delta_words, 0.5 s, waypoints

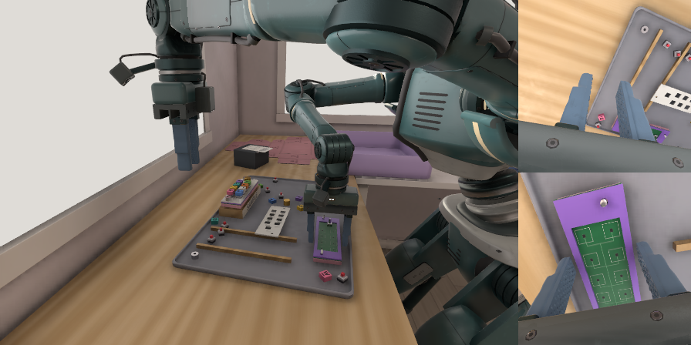R 155 359 570, 2 100 -1, -97 2 23, 64. L -114 135 448, 0 100 -1, 11 0 99, 26. Base. Camera 390, 0 33 94, 100 0 0

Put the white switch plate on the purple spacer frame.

R left 21 up 17 away 23 tipaway 0 open 3 L left 9 down 60 away 26 ccw 34 B500500500
